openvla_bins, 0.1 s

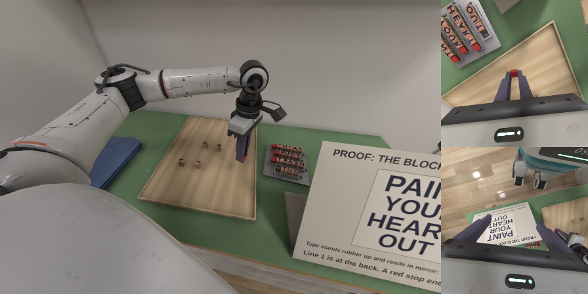R 273 24 106, 0 74 68, -83 -38 41, 128. L 74 30 521, 0 74 67, -57 55 -61, 19. Base. Head 34 43. Camera 466, 0 -74 -68

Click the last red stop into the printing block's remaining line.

128 128 128 128 128 128 255 149 128 128 128 120 120 0 128 128 128 128 128
